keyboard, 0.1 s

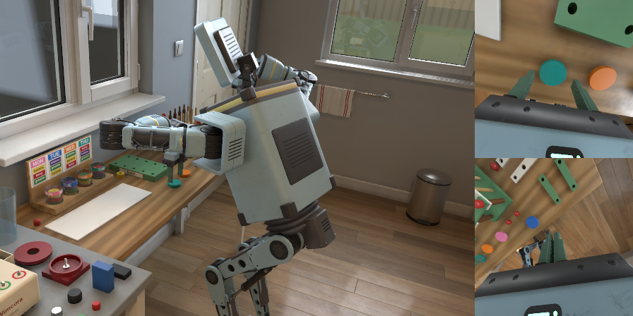R 70 577 2079, 0 100 0, 74 0 67, 3. L -191 786 1612, 0 100 1, 36 -1 93, 73. Base. Camera 832, 3 39 92, 100 -9 0

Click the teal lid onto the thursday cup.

R> z4 L> a1 f9
